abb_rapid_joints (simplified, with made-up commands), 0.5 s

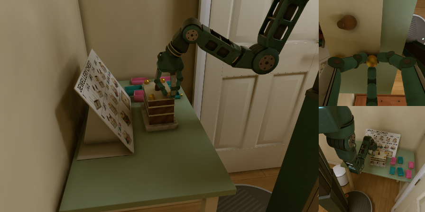R joints -59 8 112 -14 -82 -161, 305 319 954, 0 -1 -100, -80 -61 1, 24, tips 0 -19 153, 18 10 152, -19 11 152. Torso joints 787. Base. Camera -321 776 1331, 73 -48 -49, -55 -83 -1
MoveAbsJ [-58.6,7.6,111.7,-13.7,-81.9,-161.4], v10, fine, tool0;
g_MoveTo 24.2;
Set_thumb [0.0,-18.9,152.6];
Set_index [17.9,10.4,152.4];
Set_middle [-18.7,10.8,152.5];
Set_torso [786.6];
Set_base [0.0,0.0,0.0];

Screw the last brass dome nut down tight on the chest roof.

MoveAbsJ [-57.5,7.0,112.2,-9.7,-80.5,-167.0], v40, fine, tool0;
g_MoveTo 2.0;
Set_thumb [0.0,-5.1,147.7];
Set_index [3.1,1.7,145.9];
Set_middle [-3.8,1.7,145.8];
Set_base [-0.1,0.0,0.0];
